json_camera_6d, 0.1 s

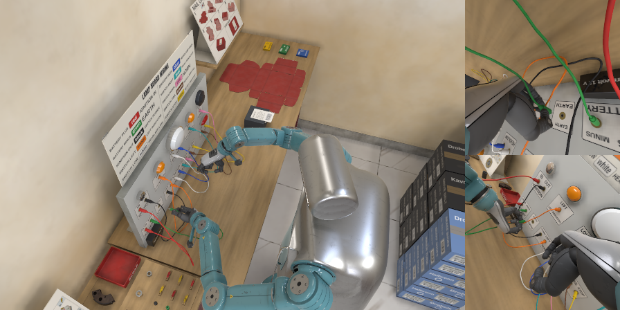R -89 75 1417, -1 64 77, -100 7 -6, 12, tips 18 28 107, 18 66 107, 6 43 74. L -248 226 1401, -92 -29 25, -27 5 -96, 1, tips 18 -35 106, 19 -57 108, 6 -45 63. Base. Camera 1329, 0 -64 -77
{"right": {"position": [-0.089, 0.075, 1.417], "rotation": [0.092, 0.768, -0.634, -0.996, 0.067, -0.063], "gripper": 0.012, "thumb": [0.018, 0.028, 0.107], "index": [0.018, 0.066, 0.107], "middle": [0.006, 0.043, 0.074]}, "left": {"position": [-0.248, 0.226, 1.401], "rotation": [-0.267, 0.956, 0.123, -0.274, 0.048, -0.961], "gripper": 0.001, "thumb": [0.018, -0.035, 0.106], "index": [0.019, -0.057, 0.108], "middle": [0.006, -0.045, 0.063]}, "base": [0.000, 0.000, 0.000]}

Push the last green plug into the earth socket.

{"right": {"position": [-0.089, 0.075, 1.417], "rotation": [0.093, 0.767, -0.635, -0.996, 0.068, -0.064], "gripper": 0.013, "thumb": [0.018, 0.028, 0.107], "index": [0.017, 0.066, 0.107], "middle": [0.006, 0.043, 0.074]}, "left": {"position": [-0.272, 0.222, 1.411], "rotation": [-0.261, 0.957, 0.127, -0.273, 0.053, -0.961], "gripper": 0.000, "thumb": [0.020, -0.054, 0.094], "index": [0.023, -0.037, 0.094], "middle": [0.006, -0.045, 0.062]}, "base": [0.000, 0.000, 0.000]}
